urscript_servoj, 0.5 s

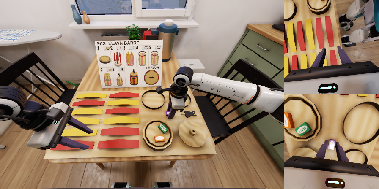R joints 69 36 -83 97 -107 87 -27, 460 -154 24, -1 0 -100, 100 -5 -1, 36. L joints 93 82 -106 138 -88 64 -35, 296 219 103, 1 -34 -94, -100 -2 0, 50. Torso joints 322. Base. Head 0 49. Camera 148 0 539, 66 0 -75, 0 -100 0
servoj([1.2115, 0.6234, -1.4528, 1.6876, -1.8635, 1.5114, -0.4654]) # right
rq_move(183) # right
servoj([1.6261, 1.4240, -1.8436, 2.4088, -1.5330, 1.1240, -0.6102]) # left
rq_move(155) # left
set_torso([0.322])
set_base([0.000, 0.000, 0.0000])
set_head([-0.0019, 0.8502])

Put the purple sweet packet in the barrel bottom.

rq_move(221) # right
set_base([0.000, 0.000, 0.0001])
set_head([-0.0045, 0.8496])
